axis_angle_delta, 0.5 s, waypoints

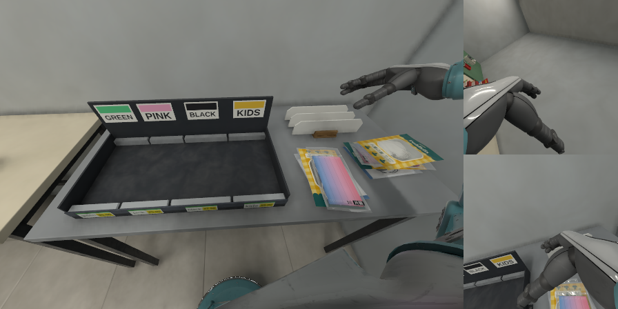R 400 -421 281, 44 71 -55, 80 -59 -13, 96, tips 15 -12 123, 21 106 124, 4 106 125. L 207 299 660, 83 -50 24, -45 -86 -24, 96, tips 15 12 123, 21 -106 124, 4 -106 125. Base. Head -20 48. Camera 166 -27 461, 63 -23 -74, -34 -94 0

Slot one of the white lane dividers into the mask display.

right position: 8.2 -2.0 -6.1; rotation: -0.93 0.24 0.27 33.3
left position: 0.0 0.0 0.0
base: 0.0 0.0 0.0
head: 0.1 0.1
